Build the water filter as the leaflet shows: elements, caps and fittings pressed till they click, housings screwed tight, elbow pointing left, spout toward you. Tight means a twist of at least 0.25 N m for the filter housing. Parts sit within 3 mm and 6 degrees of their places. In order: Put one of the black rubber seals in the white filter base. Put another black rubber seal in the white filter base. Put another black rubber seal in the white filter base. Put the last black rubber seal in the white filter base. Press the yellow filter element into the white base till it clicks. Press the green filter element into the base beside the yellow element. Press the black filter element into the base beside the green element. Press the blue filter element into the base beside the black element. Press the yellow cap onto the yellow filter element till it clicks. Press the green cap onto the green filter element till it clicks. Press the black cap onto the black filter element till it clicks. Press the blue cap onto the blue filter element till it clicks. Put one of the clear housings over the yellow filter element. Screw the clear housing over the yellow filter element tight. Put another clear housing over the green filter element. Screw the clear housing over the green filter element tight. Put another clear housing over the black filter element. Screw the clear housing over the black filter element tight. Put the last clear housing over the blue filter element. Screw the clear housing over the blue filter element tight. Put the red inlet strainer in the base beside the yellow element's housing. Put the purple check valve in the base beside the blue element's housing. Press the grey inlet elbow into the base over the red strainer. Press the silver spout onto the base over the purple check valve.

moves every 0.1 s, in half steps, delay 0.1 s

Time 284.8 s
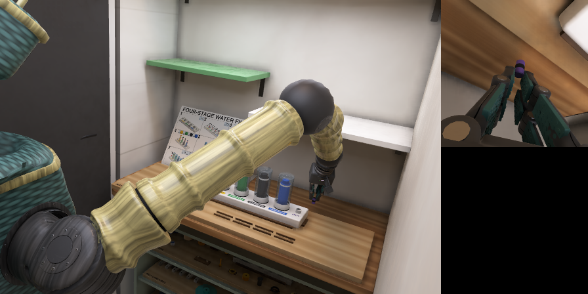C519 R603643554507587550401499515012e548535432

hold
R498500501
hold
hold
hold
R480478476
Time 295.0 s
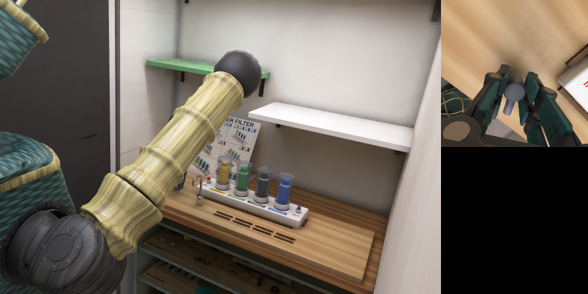C519 R471645559500600501600500493024e513526464

R494482430498578501500e470436459
R509480447498578501500e468442464
R529478476498574501500e473456470
R547476501500570500500e480472481
R562474524500574500500e481484493
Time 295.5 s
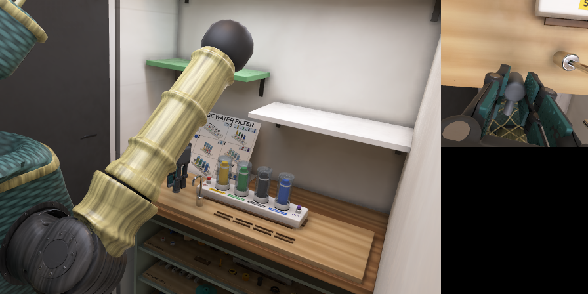C519 R474639546500600500571500430024e505510454

R568476542500578500500e477492508
R563482557500580500500e471502524
R561486566502580499500e466510536
R559488570502578499500e464516541
R554490570502576499500e465520543
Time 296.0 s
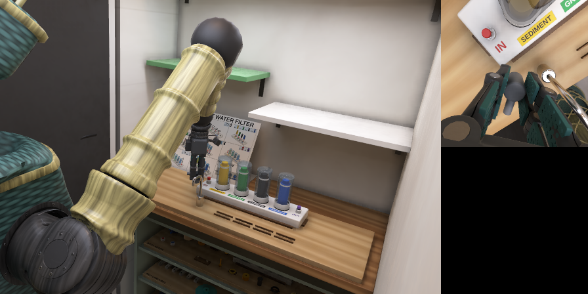C519 R491634560499600499504499400024e499509457

R545490561502566499500e468522541
R536494549501554497500e476520533
R527494534501538497500e484514523
R515496519502522499500e489508514
R506498508502510499500
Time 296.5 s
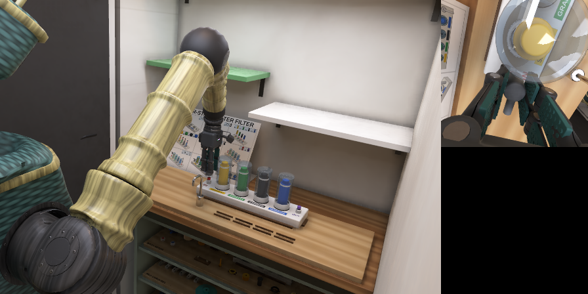C519 R502633573500600500454500411024e492515467

hold
hold
R500500500
hold
hold
hold
R500500500
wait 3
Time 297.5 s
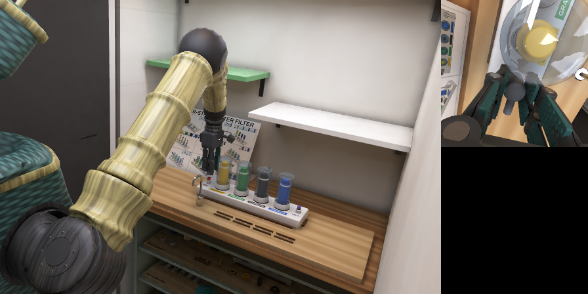C519 R502633574500600500452500412024e491515468

R497506497
R497514497500502500500
R497522497
R497526499
R500526500
R500524500
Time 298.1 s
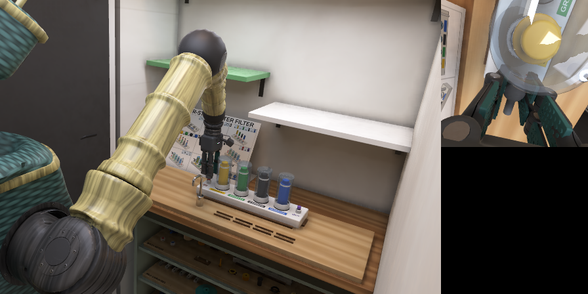C519 R501637573500600500451500413024e491516469

R500522500
R498522501
R497520499
R499516498
R500516500
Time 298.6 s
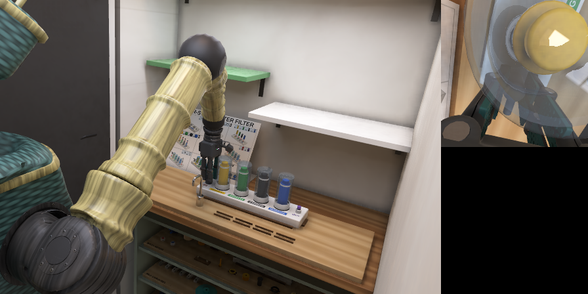C519 R501643573500600500451500413025e491519471

hold
hold
R500508500
R500502500500500500514e508502498
R500500500500500500511
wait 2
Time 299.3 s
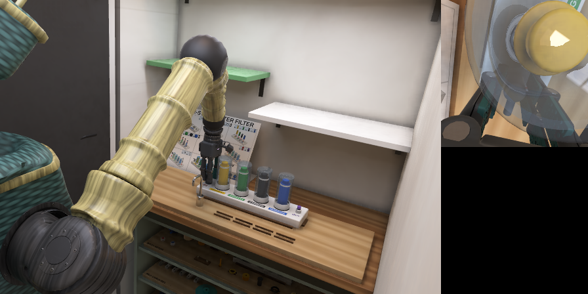C519 R502643573500600500451500413036e492519471

R497496499
R500486500
R500468500
R499436498
R497408499500500500505
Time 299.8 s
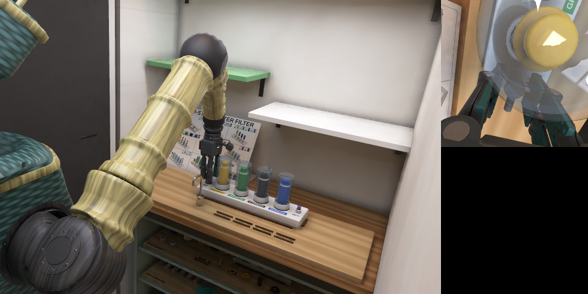C519 R502639573500600500451500413036e491517470

R497388497500498500500e494460463
R497386493498494501500e499462461
R494402483498482501500e502464457
R486426469498468501500e510466454
R479458455497452499500e523470450
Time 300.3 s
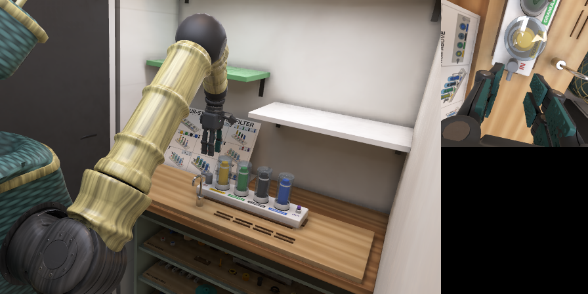C519 R501612572500600500457500410041e490507460

R475484441497438499500
R475508432498428501500
R474520428496422502500
R474524428496420502500e561498450
R476530429496420502500e566506452
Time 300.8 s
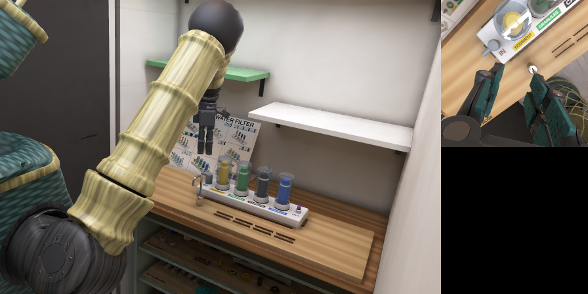C519 R495608556500600499516499401041e499500445

R482534433496420502500e564514457
R489536443498424501500e562520467
R499534463498432501500
R508530483496446502500
R512524497496462502500
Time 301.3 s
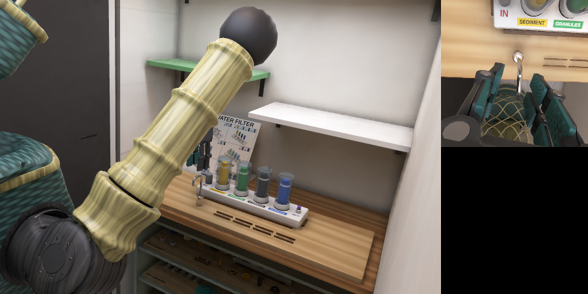C519 R491617540501600499577499437041e516504435

R511516504498476501500
hold
R501500502
hold
R500500500500500500500
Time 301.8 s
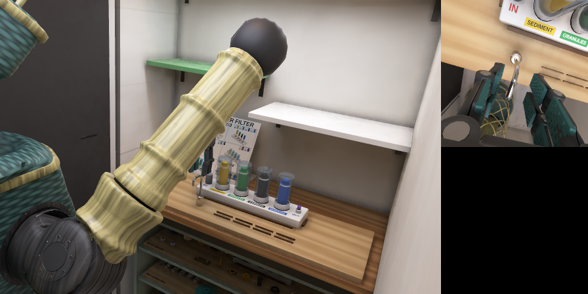C519 R493620540500600497588499453041e520508436

R500502500
R498510501503498501500
R498520501
R498536501502496499500e509514511
R498548501502496499500
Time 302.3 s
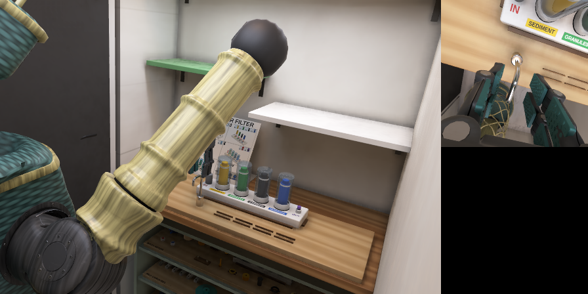C519 R493623540500600499589500454041e521508437

R498548501503498501500
R498538501
R500524500
R500514500
hold
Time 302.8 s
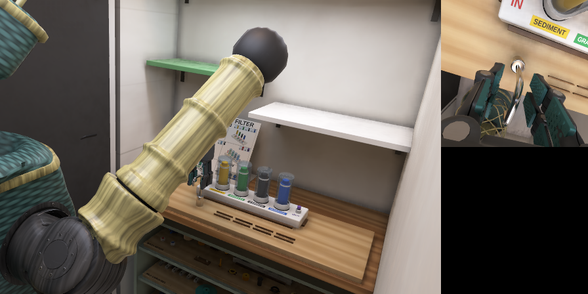C519 R493633540500600500590500456041e522512441

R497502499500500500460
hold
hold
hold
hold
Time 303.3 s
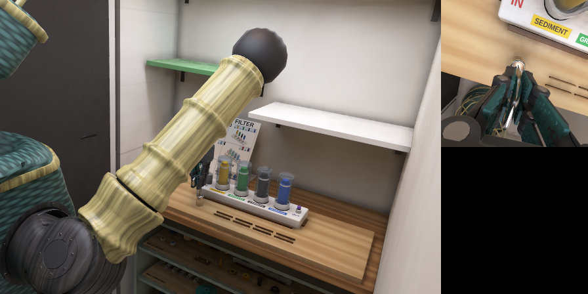C519 R493634540500600500590500456008e522512441

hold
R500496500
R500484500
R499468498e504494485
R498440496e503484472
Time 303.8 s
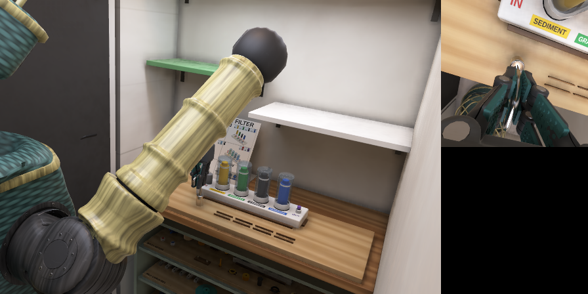C519 R493633540500600500590500456008e522512440

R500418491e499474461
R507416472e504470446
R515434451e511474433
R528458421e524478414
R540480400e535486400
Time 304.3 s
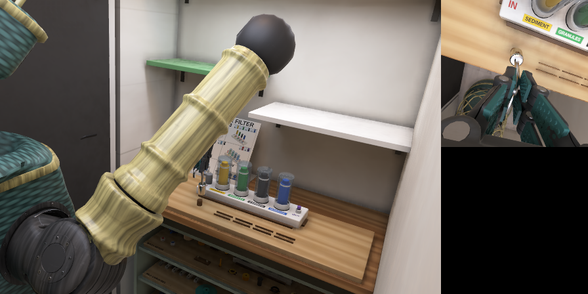C519 R495615534500600501590500456008e523505427

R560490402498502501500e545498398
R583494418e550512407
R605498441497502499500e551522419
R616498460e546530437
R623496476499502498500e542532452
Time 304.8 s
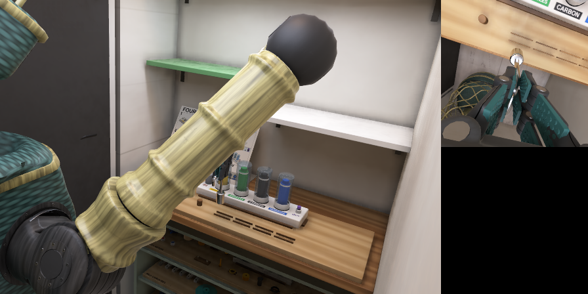C519 R514611511500600501589501455008e536506401

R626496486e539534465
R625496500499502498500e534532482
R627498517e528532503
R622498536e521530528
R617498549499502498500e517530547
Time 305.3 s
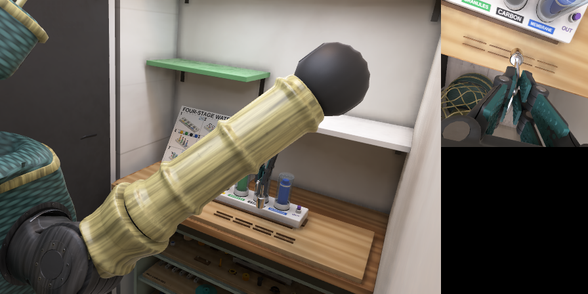C519 R548610509499600500588501453008e546516393

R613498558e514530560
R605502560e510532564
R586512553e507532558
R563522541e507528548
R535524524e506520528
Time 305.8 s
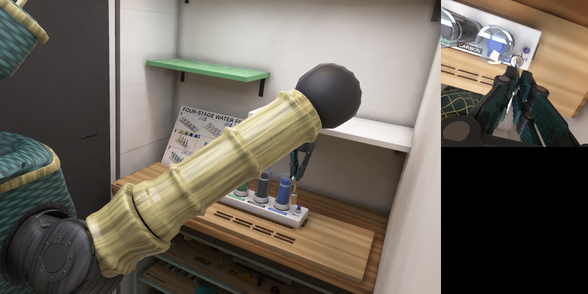C519 R577611523499600499588501452008e550525408

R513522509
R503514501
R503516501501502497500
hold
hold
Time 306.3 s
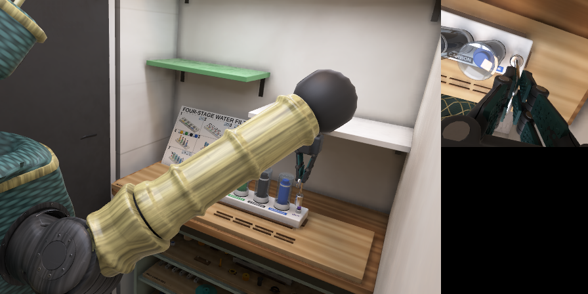C519 R581614525500600500588500452008e551527412

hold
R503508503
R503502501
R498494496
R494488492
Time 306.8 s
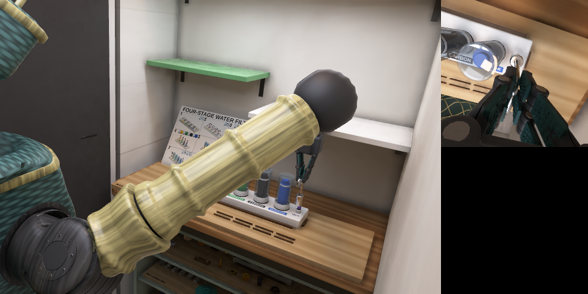C519 R581614525499600500588500452008e551527412

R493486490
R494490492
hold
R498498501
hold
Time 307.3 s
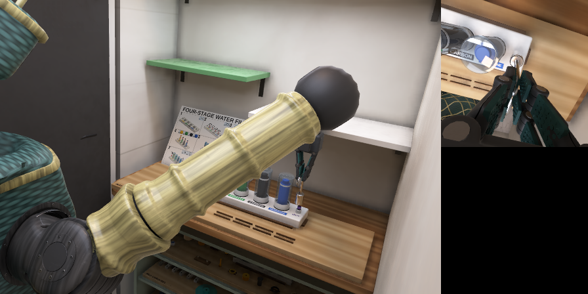C519 R581611523500600500588500452008e550525409

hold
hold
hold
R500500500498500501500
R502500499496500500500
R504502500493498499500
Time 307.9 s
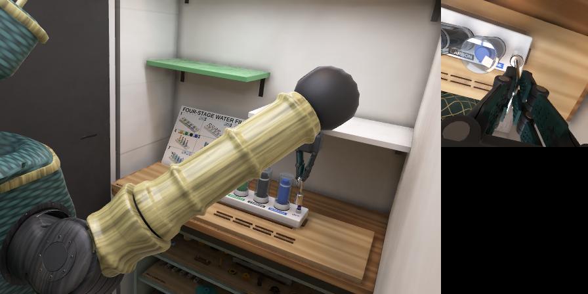C519 R581612523500600499588500452008e550525410

R503506503494498501500
R500508504496500502500
R502510504496500502500
R502508504496500502500
R500508504496500502500
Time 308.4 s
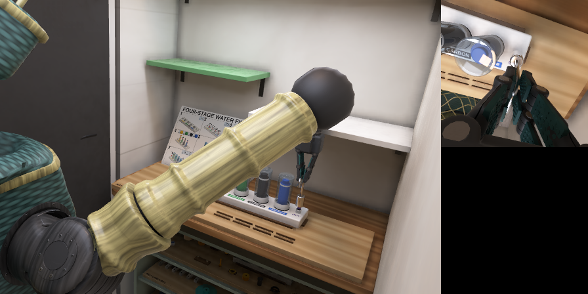C519 R582613524499600495588498452008e550526414

R500510504
R501508502498500501500
hold
hold
hold
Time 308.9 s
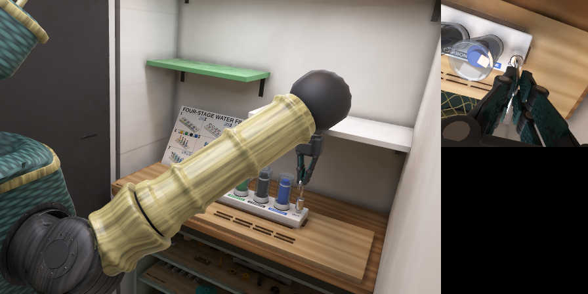C519 R582616525498600492588498453008e550528416

hold
R498498501
hold
R496496500
hold
R498498501
hold
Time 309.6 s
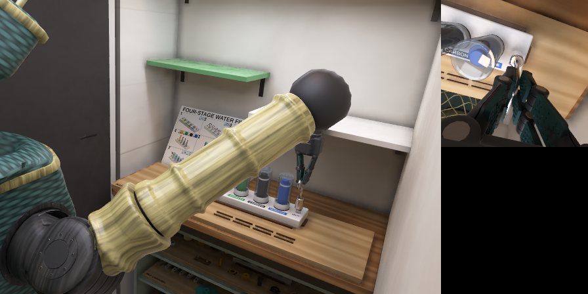C519 R582615525498600492588498453008e550527416

hold
R499498498
R499498498
hold
R500500500
R500504500
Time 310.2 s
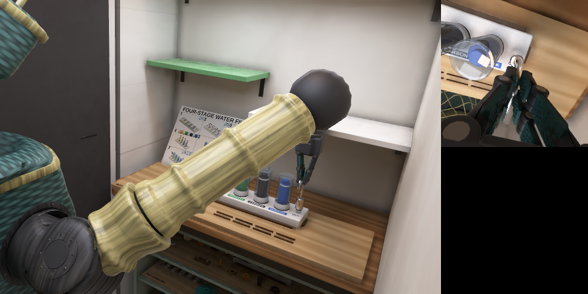C519 R582615525498600492588498453008e550528416

R498508501
R498510501
R498510501
hold
hold
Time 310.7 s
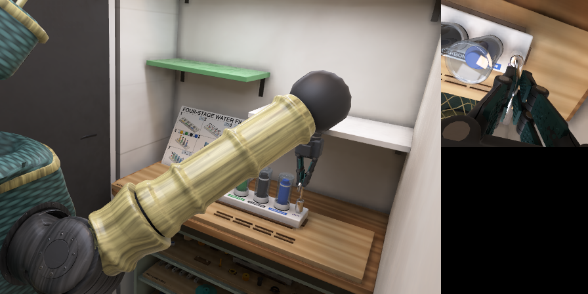C519 R582618525498600492588498453008e550528417

hold
R499504498
R499512498e508510498
R498518501
R498518501
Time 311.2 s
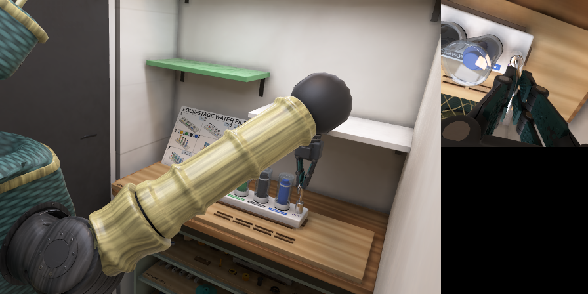C519 R582620525498600492588498453008e551529417

hold
hold
R499506498
R499500498498500501514
R497498497500500500512
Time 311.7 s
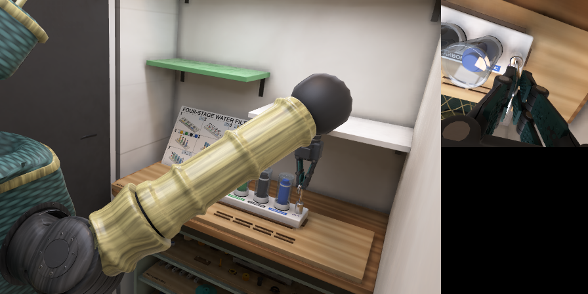C519 R582620525498600492588498453008e551530417

hold
R499496498500500500500
R500496500500500500504
R497486497504500498500
R492470488508500494500
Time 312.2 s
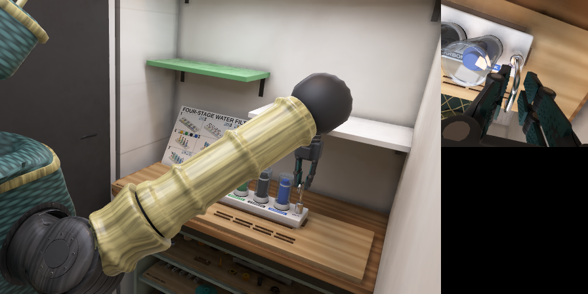C519 R582619525498600493588498452024e551529417

R479444470513502485500
R468428453514504478540e482442409
R462426445512504474540
R463440449511504475540
R473462462507502481517
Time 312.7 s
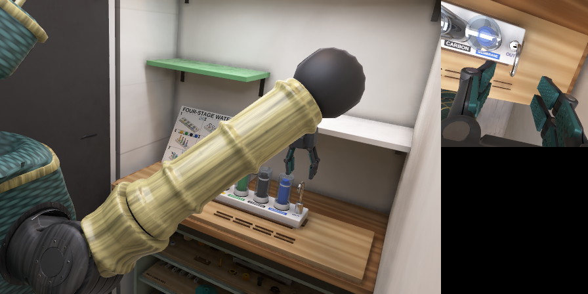C519 R575603514516599505586489450075e547517398

R483478477503502488500
R493490490
hold
hold
hold
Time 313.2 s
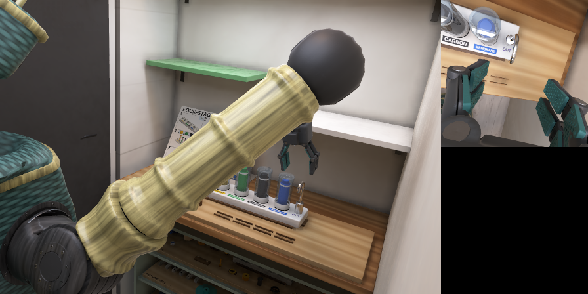C519 R572599510523597507584484448080e542510390

hold
hold
hold
hold
hold
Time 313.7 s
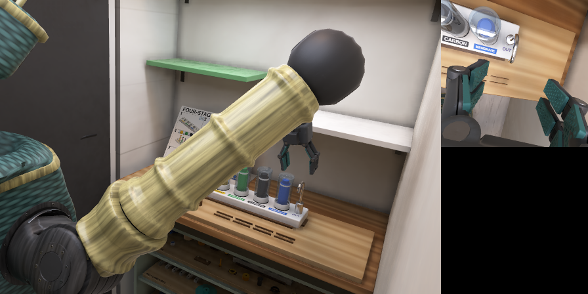C519 R572599510523597507584484448080e542510390

hold
hold
hold
hold
hold
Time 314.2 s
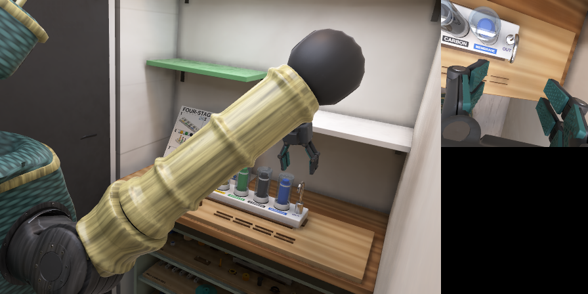C519 R572599510523597507584484448080e542510390

done
